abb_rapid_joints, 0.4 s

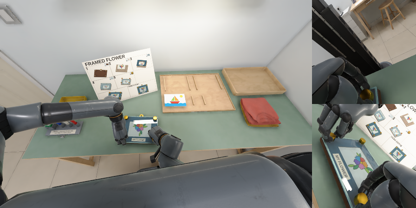R joints -22 27 -55 122 -23 -56 37, 313 -34 805, 1 1 -100, 92 39 1, 15, tips 17 31 123, 25 64 124, 6 61 123, -13 42 57. L joints 57 53 -89 108 102 -74 -111, 350 149 806, 0 1 -100, 98 18 0, 16, tips 17 -31 123, 25 -65 124, 6 -63 123, -14 -43 56. Torso joints 730. Base. Head -9 57. Camera 120 -11 1471, 54 -8 -84, -16 -99 0
T_ROB_R: MoveAbsJ [-22.0,26.8,-54.6,122.2,-23.2,-55.7,36.6], vmax, fine, tool0;
T_ROB_R: g_MoveTo 15.5;
T_ROB_R: Set_thumb [16.8,30.7,123.0];
T_ROB_R: Set_index [25.1,64.3,124.5];
T_ROB_R: Set_middle [5.6,61.1,123.2];
T_ROB_R: Set_ring [-13.5,42.3,57.1];
T_ROB_L: MoveAbsJ [57.2,53.1,-89.4,107.6,102.3,-74.0,-111.0], vmax, fine, tool0;
T_ROB_L: g_MoveTo 16.3;
T_ROB_L: Set_thumb [17.2,-31.0,122.8];
T_ROB_L: Set_index [25.1,-64.7,124.3];
T_ROB_L: Set_middle [5.6,-62.9,123.2];
T_ROB_L: Set_ring [-13.6,-43.0,56.2];
Set_torso [729.6];
Set_base [0.0,0.0,0.0];
Set_head [-8.9,57.1];

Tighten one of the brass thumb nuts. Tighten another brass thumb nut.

T_ROB_R: MoveAbsJ [-1.7,46.4,-61.1,127.9,13.4,-47.5,9.1], vmax, fine, tool0;
T_ROB_R: g_MoveTo 21.6;
T_ROB_R: Set_thumb [16.8,26.7,123.3];
T_ROB_R: Set_index [25.2,68.0,124.7];
T_ROB_R: Set_middle [5.6,64.6,123.7];
T_ROB_R: Set_ring [-13.3,41.9,57.3];
T_ROB_L: MoveAbsJ [52.0,64.2,-86.0,113.8,105.6,-54.3,-87.9], vmax, fine, tool0;
T_ROB_L: g_MoveTo 22.6;
T_ROB_L: Set_thumb [16.9,-27.0,122.9];
T_ROB_L: Set_index [25.3,-68.8,124.6];
T_ROB_L: Set_middle [5.6,-66.9,123.3];
T_ROB_L: Set_ring [-13.5,-41.7,57.1];
Set_torso [728.5];
